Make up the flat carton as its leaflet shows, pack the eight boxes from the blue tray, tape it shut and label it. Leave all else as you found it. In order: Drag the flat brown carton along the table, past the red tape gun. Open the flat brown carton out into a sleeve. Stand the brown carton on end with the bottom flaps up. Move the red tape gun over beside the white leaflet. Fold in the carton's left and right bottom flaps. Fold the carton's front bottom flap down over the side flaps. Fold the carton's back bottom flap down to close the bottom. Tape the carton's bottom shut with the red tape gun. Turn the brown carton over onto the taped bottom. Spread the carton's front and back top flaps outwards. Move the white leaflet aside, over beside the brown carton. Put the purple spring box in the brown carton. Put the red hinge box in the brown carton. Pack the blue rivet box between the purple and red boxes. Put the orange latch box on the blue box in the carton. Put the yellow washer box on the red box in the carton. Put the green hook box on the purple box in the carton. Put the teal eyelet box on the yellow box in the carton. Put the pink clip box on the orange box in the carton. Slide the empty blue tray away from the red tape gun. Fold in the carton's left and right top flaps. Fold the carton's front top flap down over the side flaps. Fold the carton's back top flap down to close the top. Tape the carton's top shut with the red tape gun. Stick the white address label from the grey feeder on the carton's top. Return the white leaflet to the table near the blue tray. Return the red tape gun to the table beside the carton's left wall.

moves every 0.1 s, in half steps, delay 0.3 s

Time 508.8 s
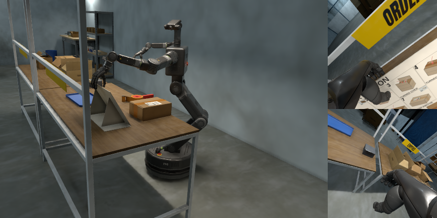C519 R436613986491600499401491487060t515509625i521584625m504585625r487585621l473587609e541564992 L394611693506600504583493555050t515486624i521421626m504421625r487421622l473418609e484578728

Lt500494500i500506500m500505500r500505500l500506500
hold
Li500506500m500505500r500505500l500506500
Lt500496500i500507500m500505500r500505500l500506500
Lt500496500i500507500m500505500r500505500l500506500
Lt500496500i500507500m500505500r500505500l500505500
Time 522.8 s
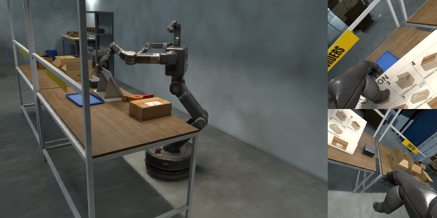C519 R436614987491600499401491487060t515509625i521584625m504585625r487585621l473587609e541564993 L370612852506600502591493540039t515480624i521425625m504426625r488425622l473424609e437575797

R513512381502470498500t500487500i500512500m500512500r500513500l500508498 L493454493
R513512381500470498500t500483500i500516500m500516500r500515500l500511496 L493454493
R508512384500470498500t500483498i500517498m500517499r500514499l500512494 L501452496
R504512387500470500500t500483494i500516494m500518496r500517496l499516490 L508446499
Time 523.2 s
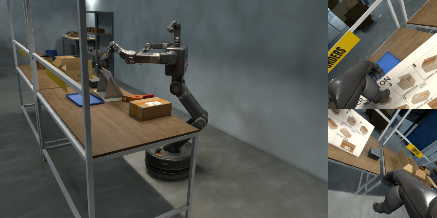C519 R436615976492600499403491477068t515506625i521588625m504588625r487589622l472590609e541564993 L370608851506600502591493540039t515480624i521425625m504426625r488425622l473424609e437574797

R493512392502470500500t500485492i500516491m500518492r500517493l499517488 L521448495500504500500r500501500e504470486
R482512399502470500500t500486491i500514491m500515491r500516491 L527454484500510502500e505478466
R476510398500470498500t502491494i500512492l500509493 L526470461500516502500
R479514392500470498500t501494497i500505496m500504497e418476477 L520488444502520502500
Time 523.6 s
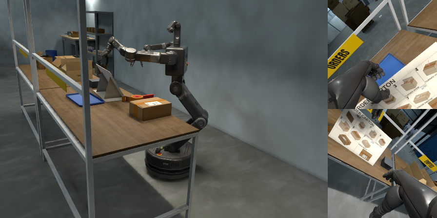C519 R438618953493600498410493457096t515483621i521609623m504610623r487609619l473605602e536563992 L370598851506600503591493540039t515480624i521425625m504426625r488425622l473423609e437569799

R481512386500470500500l499504496 L517496434502522502500
R488512385502472500500t498499499 L517498434501522504500
R492512384502472500500 L519498436499524504500
R496510384502472500500e417486456 L517498438499524504500
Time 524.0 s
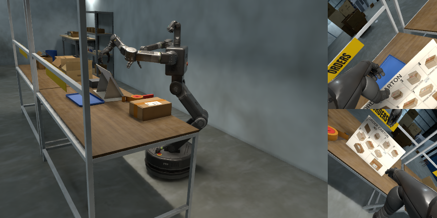C519 R433621932495600498421494439096t517472614i521622614m504622615r487622612l472616593e521559989 L374593843505600502595495529039t515480624i521425625m504426625r488425622l473423609e438567789

R504510383500472498500e422484453 L517498438499522504500
R508510382500474498500 L517498436502522502500
R514512385500474500500 L517498436502524502500
R520510386500474500500 L517496436501524504500e537504435
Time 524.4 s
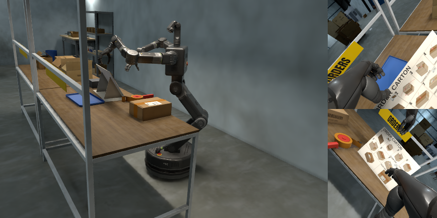C519 R431624909495600498435496425096t515472614i521621614m504622615r487622612l472616593e505556982 L377593831502600501599498514039t515480624i521425625m504426625r488425622l473423609e442570773

R528510387500474500500 L517496438499522504500
R534510390500474500500e438494435 L518498440499522504500
R541512391500472500500e441494429 L518500440500522502500
R545512395502472500500 L516498440501522504500
